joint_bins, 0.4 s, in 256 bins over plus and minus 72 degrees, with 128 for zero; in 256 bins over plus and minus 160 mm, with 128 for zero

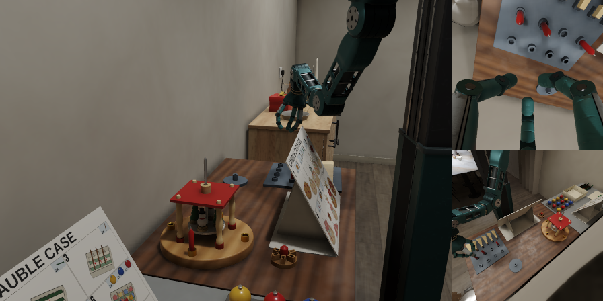R joints 71 32 82 -8 -83 -141, 275 -483 198, 26 10 -96, 26 95 17, 34, tips 0 -25 152, 21 12 152, -22 13 152. Torso joints 753. Base. Camera 341 1203 612, 11 -95 -29, -99 -11 -1

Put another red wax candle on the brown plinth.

132 130 101 124 152 113 58 128 128 128 128 128 128 128 128 128 128 128 128 128
